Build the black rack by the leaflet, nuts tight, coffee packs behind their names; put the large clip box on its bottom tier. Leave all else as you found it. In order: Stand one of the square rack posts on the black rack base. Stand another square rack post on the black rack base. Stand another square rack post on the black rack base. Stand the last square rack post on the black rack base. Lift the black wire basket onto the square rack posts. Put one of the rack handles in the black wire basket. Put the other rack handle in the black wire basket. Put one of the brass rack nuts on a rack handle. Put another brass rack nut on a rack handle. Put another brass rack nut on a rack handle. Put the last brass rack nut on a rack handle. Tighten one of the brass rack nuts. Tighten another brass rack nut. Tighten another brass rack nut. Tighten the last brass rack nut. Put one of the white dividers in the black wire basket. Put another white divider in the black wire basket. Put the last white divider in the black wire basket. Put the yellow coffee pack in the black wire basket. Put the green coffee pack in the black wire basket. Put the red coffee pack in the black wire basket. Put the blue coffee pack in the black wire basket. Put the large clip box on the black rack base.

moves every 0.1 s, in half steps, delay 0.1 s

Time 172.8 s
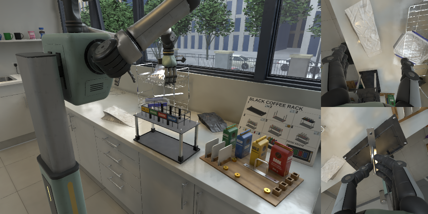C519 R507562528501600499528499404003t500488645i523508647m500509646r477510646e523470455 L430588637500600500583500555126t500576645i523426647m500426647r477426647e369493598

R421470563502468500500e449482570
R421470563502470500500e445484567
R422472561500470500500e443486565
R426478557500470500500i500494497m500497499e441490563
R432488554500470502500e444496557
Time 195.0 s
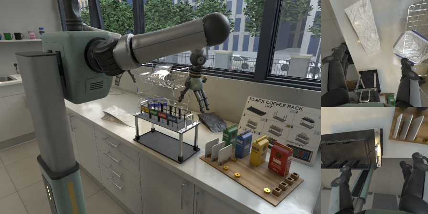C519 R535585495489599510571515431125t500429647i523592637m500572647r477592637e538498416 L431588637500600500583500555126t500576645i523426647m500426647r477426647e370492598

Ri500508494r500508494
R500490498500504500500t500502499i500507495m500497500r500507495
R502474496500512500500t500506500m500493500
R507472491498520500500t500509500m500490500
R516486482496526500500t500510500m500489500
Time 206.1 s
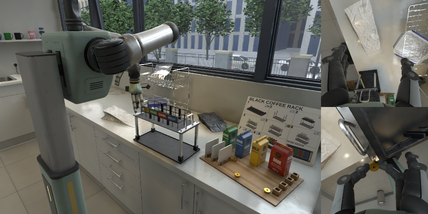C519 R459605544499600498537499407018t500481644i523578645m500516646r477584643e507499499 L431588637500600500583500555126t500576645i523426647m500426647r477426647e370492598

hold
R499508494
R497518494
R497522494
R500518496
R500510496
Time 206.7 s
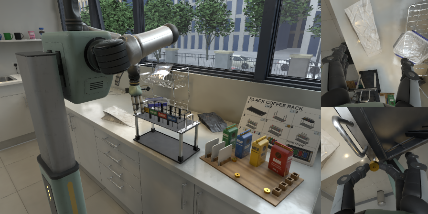C519 R458608543499600498537499407018t500481644i523578645m500516646r477584643e507502500 L431588637500600500583500555126t500576645i523426647m500426647r477426647e370492598

R500504496t500512495m500484494
R500504496
R500506496
R500508496
R500508498
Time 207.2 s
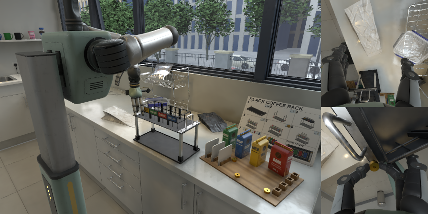C519 R458610543499600498536499407018t500481644i523578645m500516646r477584643e507503500 L431588637500600500583500555126t500576645i523426647m500426647r477426647e370492598

hold
hold
hold
hold
R500502496498500498500
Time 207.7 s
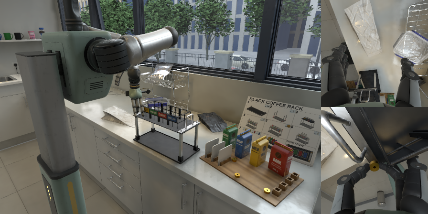C519 R458612543499600498536499407018t500481644i523578645m500517646r477584643e507504501 L431588637500600500583500555126t500576645i523426647m500426647r477426647e370492598

R500506496496500496500t500508497m500487495r500504497
Rt500503499m500495499r500502499
R500502498t500499500m500501500r500501500
hold
Rt500499500m500501500
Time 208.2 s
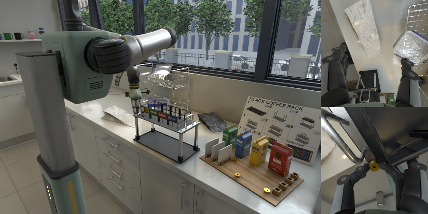C519 R458613543500600496536496407020t500480644i523578645m500517647r477584643e505505502 L431588637500600500583500555126t500576645i523426647m500426647r477426647e370492598

Rt500499500m500501500
Rt500497500i500504498m500504500r500503498
Rt500496500m500504500
Rt500496500i500504498
Rt500498500i500510495m500502500r500507495
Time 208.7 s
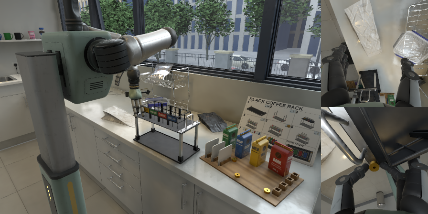C519 R458613543500600496536496407027t500477644i523581644m500522647r477586642e505505502 L431588637500600500583500555126t500576645i523426647m500426647r477426647e370492598

R500494496i500514492r500511492
R500474496t500500501i500516489m500501500r500511492
R500452498t500499501m500501500r500510492e499464492
R500430498i500507494r500507494
R504418496i500507494r500505496
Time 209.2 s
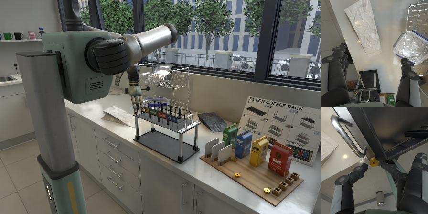C519 R458606543500600496536496407031t500475645i523596635m500523647r477598633e505501501 L431588637500600500583500555126t500576645i523426647m500426647r477426647e370492598

R523424485500502498500i500507494
R545442475500504498500i500504496
R572466464500508496500i500502498
R589488454502510496500i500501499
R597496451502510496500
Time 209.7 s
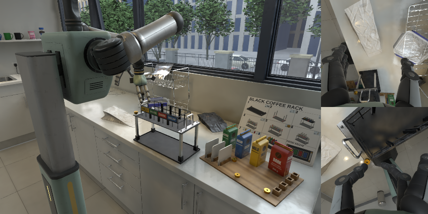C519 R470591538503600497532496405031t500475645i523602630m500524647r477602629e512489491 L431588637500600500583500555126t500576645i523426647m500426647r477426647e370492598

R599496449501510494500
R593494451501510494500e541490435
R595494451501510494500e539490431
R595496451501510494500e536492430
R595496449501512494500e533500432
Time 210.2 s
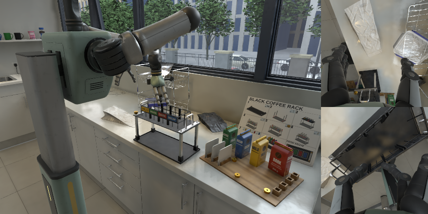C519 R497590525507600498523496403031t500475645i523603629m500524647r477602630e526487471 L431588637500600500583500555126t500576645i523426647m500426647r477426647e370492598

R595494451501512494500e529502432
R597496451501510494500
R599496449501510494500
R595494449501510494500
R597494451501510494500
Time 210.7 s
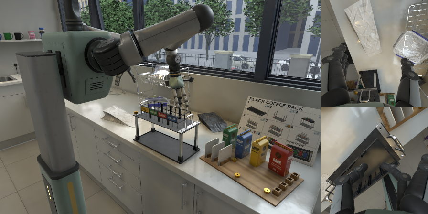C519 R521589513512599498514497401031t500475645i523603629m500524647r477602630e534487451 L431588637500600500583500555126t500576645i523426647m500426647r477426647e370492598

R595496451501510494500e508504447
R595496451501512494500
R597494451501512492500
R595494451501510492500
R595496451501510494500
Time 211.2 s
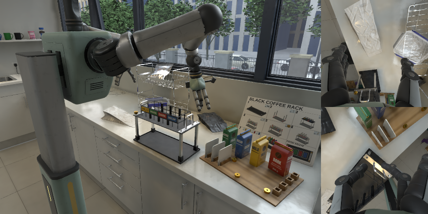C519 R551588499517598498502498400031t500475645i523603629m500524647r477602630e537489434 L431588637500600500583500555126t500576645i523426647m500426647r477426647e370493598

R595496451501512494500
R593496453501512494500e502506478
R591498454501510494500e500504484
R586504456501510492500
R576516461501510492500
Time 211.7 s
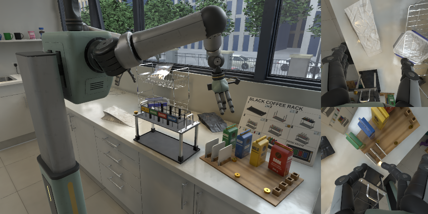C519 R578588487522598498492499400031t500475645i523603629m500524647r477602630e538492424 L431588636500600500583500555126t500576645i523426647m500426647r477426647e370492598

R565528467501510494500e510536499
R551546472e512548501
R540560477e512554503
R526574485500502498500e513564507
R515586490e512566515
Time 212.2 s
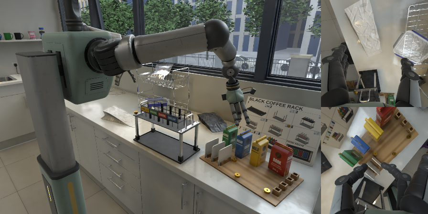C519 R593600480524597497486500401031t500475645i523603629m500524647r477602630e540502422 L431588636500600500583500555126t500576645i523426647m500426647r477426647e370493598

R506598495e508564517
R498602500r500500499e506562519
R496604498e503556528
R496604498r500501499
R498602498r500504496
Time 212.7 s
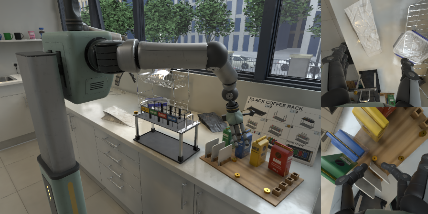C519 R595625479525597496486500401032t500475645i523603629m500524647r477600631e542519427 L431588636500600500583500555126t500576645i523426647m500426647r477426647e370492598

R498596500r500504496
R498576500
R498552498r500504497
R498524498
Rr500503497
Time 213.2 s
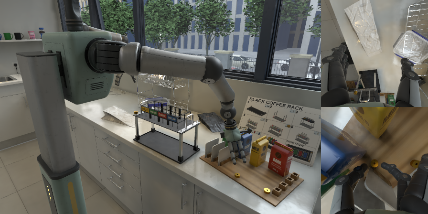C519 R595649479525597496485500401032t500475645i523603629m500524647r477601631e541532434 L431588636500600500583500555126t500576645i523426647m500426647r477426647e370493598

Rr500501499
hold
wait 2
R496498500
hold
hold
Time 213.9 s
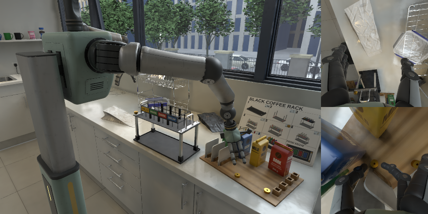C519 R595649479525597497486500401032t500475645i523603629m500524647r477603629e541532434 L431588636500600500583500555126t500576645i523426647m500426647r477426647e370493598

hold
R496520498
R494540499
R496542498
R500530498
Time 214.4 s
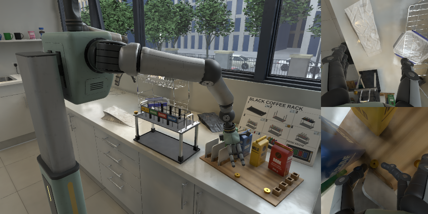C519 R594654479525597497486500401032t500475645i523603629m500524647r477603629e541535436 L431588636500600500583500555126t500576645i523426647m500426647r477426647e370493598

R498516498
hold
hold
Rt500502500m500498500
Rt500505500m500495500
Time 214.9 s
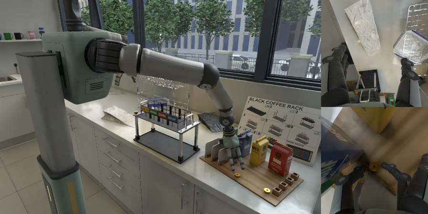C519 R594658479525597497485501401031t500475645i523603629m500524647r477603629e540538438 L431588636500600500583500555126t500576645i523426647m500426647r477426647e370493598

hold
Rt500505500m500495500
R498500496500500500500t500505500m500495500
Rt500505500
Rt500503499m500495498r500499501
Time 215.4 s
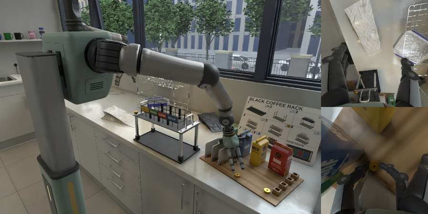C519 R594658480525597497486501401022t500479645i523603629m500518647r477603629e540538438 L431588637500600500583500555126t500576645i523426647m500426647r477426647e370493598

Rt500507497i500496503m500488495r500495504
Rt500512495i500494505m500482492r500494505
Rt500513495i500494505m500482492r500494505
R500498496i500494505m500482493r500494505
R500486496i500494505r500494505
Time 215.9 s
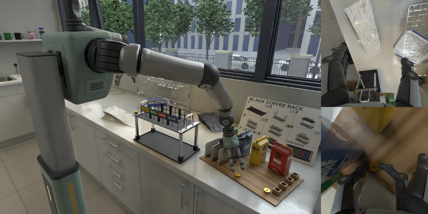C519 R594658480525597497486501401018t500480644i523597634m500516646r477597634e540538438 L431588637500600500583500555126t500576645i523426647m500426647r477426647e370493598

R498474498t500510497i500493505m500485495r500493505
R498468500t500506498i500493504m500491497r500493505
R498472498t500505499i500494504m500493498r500494504
R498480498i500494503m500492497r500495503
Ri500494504
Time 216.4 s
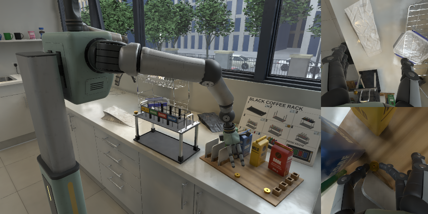C519 R594652479525597497486501401019t500480645i523588640m500517646r477588640e541535435 L431588636500600500583500555126t500576645i523426647m500426647r477426647e370493598

Ri500496502
Ri500496502r500498501
R498494500i500499500r500498501
R498474500i500498501
R500448498
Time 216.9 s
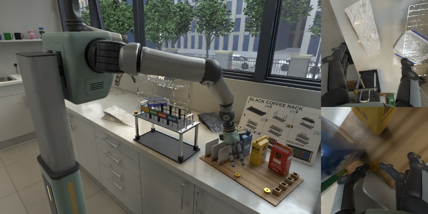C519 R594651479525597497486500401019t500480645i523582643m500517646r477584642e541534435 L431588636500600500583500555126t500576645i523426647m500426647r477426647e370493598

R500420498i500498501r500498501
R498402498
R492396503t500506498m500491497r500498501e504444481
R487402508t500508497i500498500m500489496r500498501e502446486
R478412517500498500500t500509497i500498501m500487495r500498501
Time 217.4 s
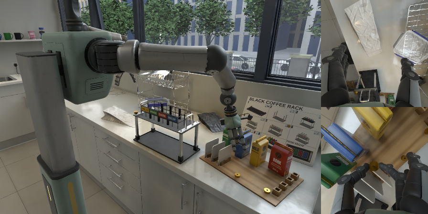C519 R593628480525597497486501401019t500480645i523580644m500516646r477583643e542522427 L431588636500600500583500555126t500576645i523426647m500426647r477426647e370492598

R467424526500494500500t500510496m500485494r500498501
R456438535498482500500t500511496m500483493r500498501
R446450542498472502500t500512495m500482492
R433458552500466502500t500508497i500499500m500487495r500498501
R424468559500466500500t500505499m500492498
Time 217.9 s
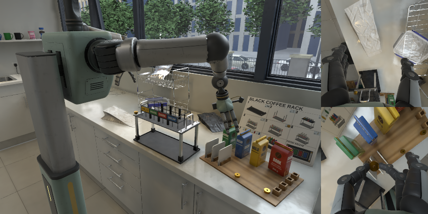C519 R584611488525597500498501400018t500481644i523579645m500516646r477580644e542512424 L431588636500600500583500555126t500576645i523426647m500426647r477426647e370492598

R417476564500466500500i500500499r500499500
R417478566500466502500i500502499m500492497e500484540
R415480568500466502500r500501499e499482546
R417480566500466502500e498482551
R417480564500466500500
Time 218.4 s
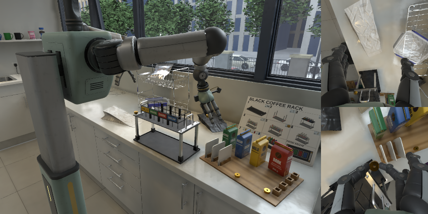C519 R559604507523597509534501406019t500480645i523579644m500517646r477579644e542507431 L431588637500600500583500555126t500576645i523426647m500426647r477426647e370492598

R417478564500466500500
R417478566500466502500
R417478566502466502500
R417480564502466502500
R419480563500468500500
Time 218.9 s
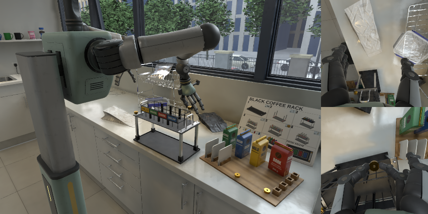C519 R537599526519597516562501422019t500480645i523580644m500517646r477580644e540504446 L431588637500600500583500555126t500576645i523426647m500426647r477426647e370492598

R417478566500466500500e478484573
R417478566502466502500e476484569
R417478566502466502500
R419478563500466500500
R421480563500466500500
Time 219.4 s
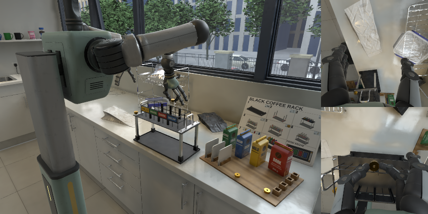C519 R514593545513597522584501446019t500480645i523580644m500517646r477580644e534500464 L431588637500600500583500555126t500576645i523426647m500426647r477426647e370492598

R419478565502466502500
R419478563502466502500
R419480563502466500500
R426490559500468500500
R437508549500472500500
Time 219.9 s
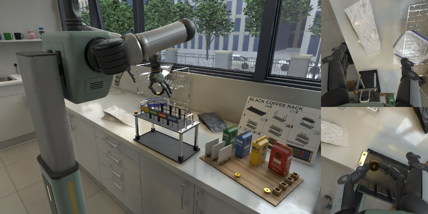C519 R491588563505597525597502476019t500480645i523580644m500517646r477580644e523497482 L431588637500600500583500555126t500576645i523426647m500426647r477426647e370492598

R461542529502484500500
R483568510
R496570498t500506498m500491497
R500552496t500507497m500489496r500499500
R501528494t500506498i500499501m500491497r500498501
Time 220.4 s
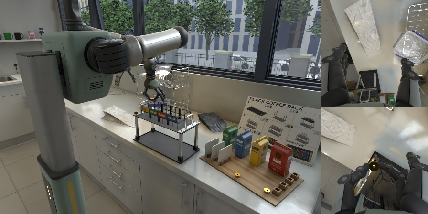C519 R483602569502597525599502485019t500480645i523580644m500517646r477580644e517505491 L431588637500600500583500555126t500576645i523426647m500426647r477426647e370492598

Rt500505498m500492497r500499500
hold
Ri500501500r500501500
Ri500501499
hold
R502498496
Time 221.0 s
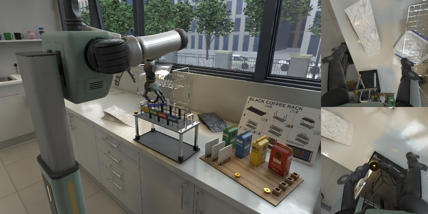C519 R483604569502597526599502485019t500480645i523580645m500517646r477580644e518507492 L431588637500600500583500555126t500576645i523426647m500426647r477426647e370492598

R502498496
R502498496
hold
hold
R500508496
R500518496
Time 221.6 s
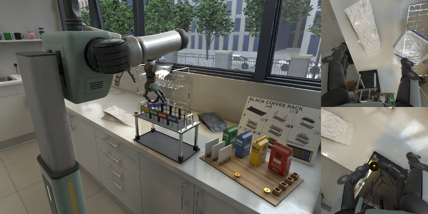C519 R484604569502597526599502485019t500480645i523580644m500517646r477580644e518507491 L431588637500600500583500555126t500576645i523426647m500426647r477426647e370492598

R498522496
R498520498
hold
R500502496
R500502496
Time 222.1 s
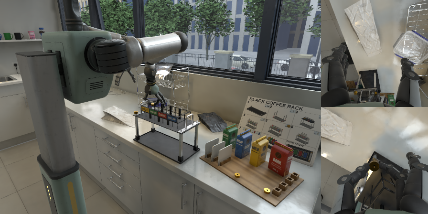C519 R484609569502597525599502485019t500480645i523580644m500517646r477580644e517510492 L431588637500600500583500555126t500576645i523426647m500426647r477426647e370492598

R500506496
R500508498
R500508498
Rt500506498m500491497
Rt500507498i500499501m500488496r500499500
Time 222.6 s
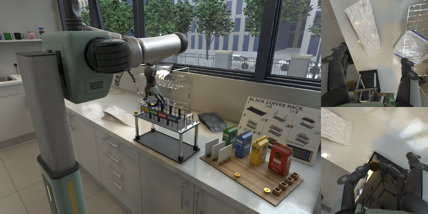C519 R483611569502597526599502485019t500481644i523580644m500517646r477580644e517511493 L431588637500600500583500555126t500576645i523426647m500426647r477426647e370492598

R502502496m500486495
Rt500509497i500498501m500484494
Rt500511496m500482493r500499500
R500506496500500496500m500481492
R498510496501500494500t500509497m500486495
Rt500503500m500495499
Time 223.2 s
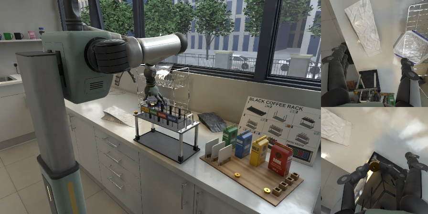C519 R484611569503597526599501485018t500481644i523578645m500517646r477578645e517511493 L431588637500600500583500555126t500576645i523426647m500426647r477426647e370492598

Rt500499500i500501500m500500501r500501500
Rt500498500m500501500
R502504496
Rt500498500m500500499
Rt500497500m500502499
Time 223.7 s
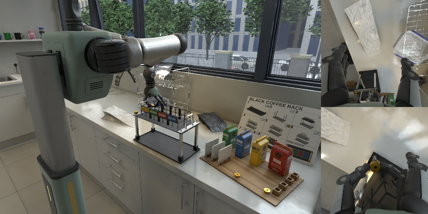C519 R483613569504596526599499485022t500479644i523579645m500519647r477579645e516512493 L431588637500600500583500555126t500576645i523426647m500426647r477426647e370492598

Rt500496500m500503499
hold
Rt500498500i500506496m500503500r500507497
R502494498i500513492m500502501r500514492
R500476498i500517490r500514492
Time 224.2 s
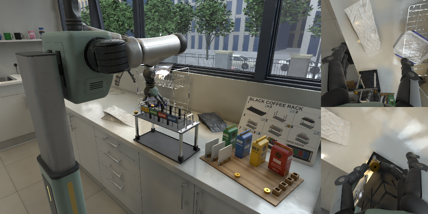C519 R483613569505596526599499485029t500475644i523581644m500522646r477582643e517512493 L431588637500600500583500555126t500576645i523426647m500426647r477426647e370492598

R500452496t500499501i500513491m500502501r500513491e496464498
R500426496i500511492m500501500r500512491e495448494
R500410496i500506495r500509493e497446490
R505408489i500503497r500506495e504450481
R516420478498502500500i500504497e509456475
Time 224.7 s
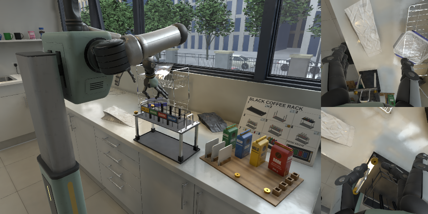C519 R484595569505596527599499485032t500474645i523598633m500524647r477600631e517501491 L431588637500600500583500555126t500576645i523426647m500426647r477426647e370492598

R532442460496510502500i500504496e522470463
R546468443496520504500r500501499
R560492427496526504500
R569504418496526504500i500501499
R571510414496526504500
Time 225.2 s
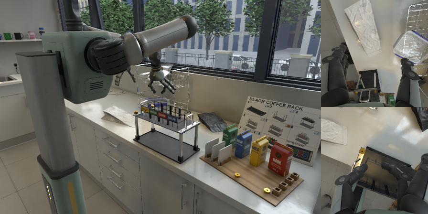C519 R496585555506597523595501470032t500474645i523602629m500524646r477602629e525494478 L431588637500600500583500555126t500576645i523426647m500426647r477426647e370492598

R569510414496526504500
R569510412494526505500
R569510414494526505500
R569510416496526504500
R571510414496528504500e521508417
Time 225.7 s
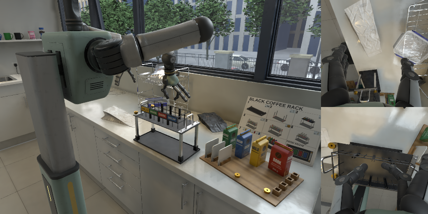C519 R515588532507598518585504447032t500474645i523602629m500524646r477602629e536497456 L431588637500600500583500555126t500576645i523426647m500426647r477426647e370492598

R571508414496528504500
R571508414496526504500
R569510416494526505500
R571510414494526505500
R569508416496526504500
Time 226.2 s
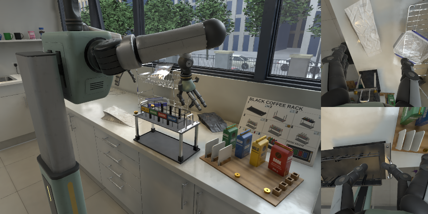C519 R535591509506599513568505427032t500474645i523602629m500524646r477602629e541501432 L431588636500600500583500555126t500576645i523426647m500426647r477426647e370492598

R569508414496528502500e494512432
R569510416496528502500e492508443
R569510418496526504500
R569508416494526505500
R569508414494526503500
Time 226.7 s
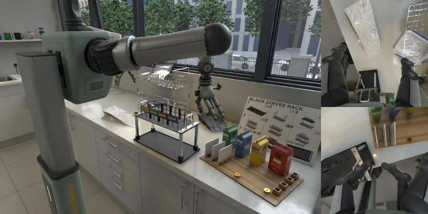C519 R555594486505600508547505412032t500474645i523602629m500524646r477602629e539505411 L431588636500600500583500555126t500576645i523426647m500426647r477426647e370492598

R569508416496526502500
R569510416496526504500
R567512418496526504500
R564514420494528503500
R557524429494526503500e500504498
